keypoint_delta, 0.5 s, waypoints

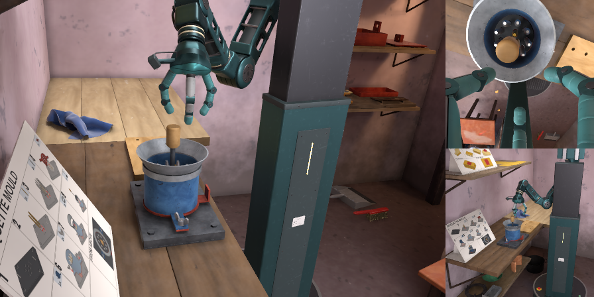R -59 290 893, -1 100 0, -12 0 99, 73, tips 0 -45 153, 39 23 153, -38 22 153. Base. Camera 539, 3 39 92, 100 -8 0

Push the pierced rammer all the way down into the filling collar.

R536501560502500494498499509t500497500i502501500m496502500 B501500500
